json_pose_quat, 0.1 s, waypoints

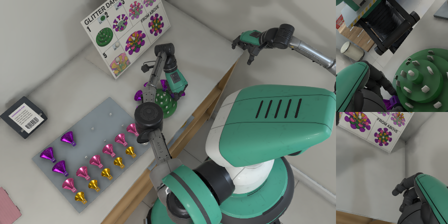R 387 -332 1032, -1 -1 -100, 100 -1 -1, 52, tips 15 1 125, 15 92 126, 6 43 74, -10 40 66, -22 39 59. L 470 -75 830, -1 -4 -100, 100 -7 0, 11, tips 15 -28 124, 15 -65 125, 7 -44 66, -10 -41 59, -22 -41 54. Camera 27 384 1938, 31 -32 -89, -59 -80 8
{"right": {"position": [0.387, -0.332, 1.032], "rotation": [0.001, -0.710, -0.705, 0.006], "gripper": 0.052, "thumb": [0.015, 0.001, 0.125], "index": [0.015, 0.092, 0.126], "middle": [0.006, 0.043, 0.074], "ring": [-0.010, 0.040, 0.066], "little": [-0.022, 0.039, 0.059]}, "left": {"position": [0.470, -0.075, 0.830], "rotation": [0.012, 0.731, 0.682, -0.016], "gripper": 0.011, "thumb": [0.015, -0.028, 0.124], "index": [0.015, -0.065, 0.125], "middle": [0.007, -0.044, 0.066], "ring": [-0.010, -0.041, 0.059], "little": [-0.022, -0.041, 0.054]}}

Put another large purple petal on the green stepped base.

{"right": {"position": [0.388, -0.331, 1.032], "gripper": 0.051, "thumb": [0.015, 0.001, 0.124], "index": [0.015, 0.091, 0.126], "middle": [0.006, 0.043, 0.075], "little": [-0.021, 0.039, 0.060]}, "left": {"rotation": [0.017, 0.731, 0.682, -0.018], "gripper": 0.017, "thumb": [0.015, -0.026, 0.125], "index": [0.015, -0.069, 0.125], "middle": [0.006, -0.044, 0.073], "ring": [-0.010, -0.040, 0.065], "little": [-0.022, -0.040, 0.058]}}
